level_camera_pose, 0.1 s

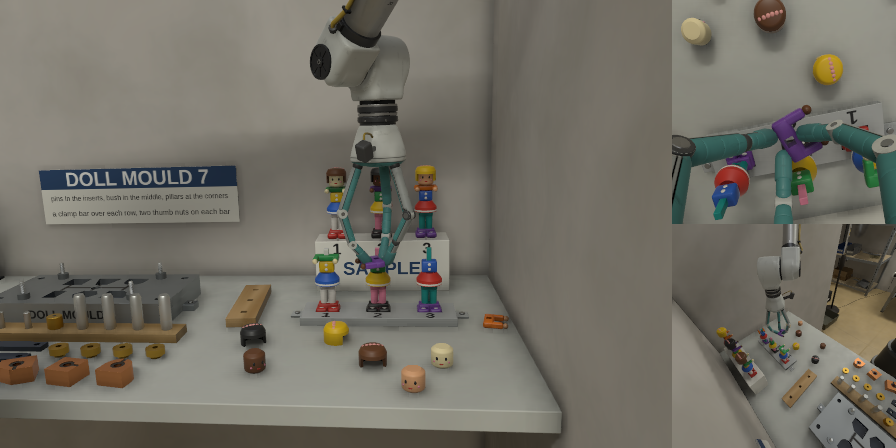R 62 224 842, 0 100 0, -67 0 74, 17, tips 0 -13 199, 17 9 200, -10 5 200. Base. Camera 344, -1 20 98, 100 3 0
R515556460500600500433500574017t500500500i500500500m500500500 B500500500

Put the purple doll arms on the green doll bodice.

R515552467500600500406500534002t500502499i494497498m504500499
